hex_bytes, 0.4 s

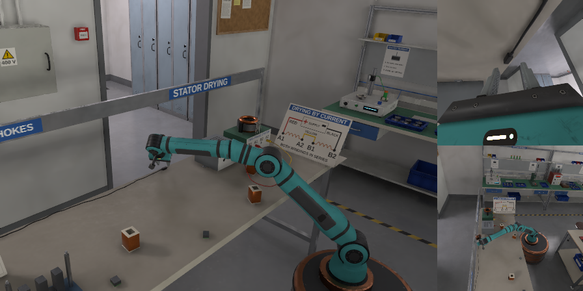R -247 905 1772, 8 78 62, -99 0 13, 45. Base. Camera 949, 2 40 91, 100 -6 0

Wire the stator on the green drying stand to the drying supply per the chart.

8568058AA80080080097A800800800
